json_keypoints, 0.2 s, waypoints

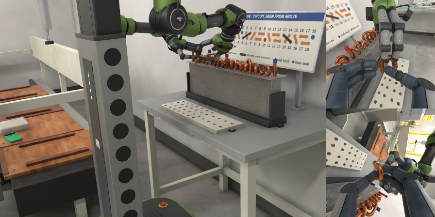R 327 -1 278, -42 77 -48, -42 30 86, 7, tips 0 -13 145, 12 12 147, -12 11 147. L 331 28 269, 43 -77 -47, -90 -39 -19, 14, tips 0 16 129, 12 -15 131, -12 -15 131. Base. Camera -520 -1291 522, 43 86 -29, 88 -46 -7
{"right": {"points": [377.3, -93.8, 335.6, 332.7, -5.5, 266.3, 321.2, 2.8, 289.7], "thumb": [0.0, -13.0, 144.9], "index": [11.5, 11.8, 146.8], "middle": [-11.5, 11.1, 146.8]}, "left": {"points": [279.3, 120.3, 325.9, 316.0, 21.4, 266.2, 346.8, 34.9, 272.6], "thumb": [0.0, 16.2, 129.3], "index": [11.5, -15.2, 130.5], "middle": [-11.5, -15.1, 130.5]}, "base": [0.0, 0.0, 0.000]}

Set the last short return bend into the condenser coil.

{"right": {"points": [377.4, -94.9, 338.8, 332.4, -5.4, 272.0, 324.2, 1.0, 289.1], "thumb": [0.0, -8.8, 143.4], "index": [11.5, 8.5, 145.3], "middle": [-11.5, 6.9, 145.2]}, "left": {"points": [269.1, 136.7, 335.3, 305.9, 37.7, 275.8, 336.8, 51.3, 282.2], "index": [11.5, -14.7, 130.8], "middle": [-11.5, -15.5, 130.1]}, "base": [0.0, -0.1, 0.000]}
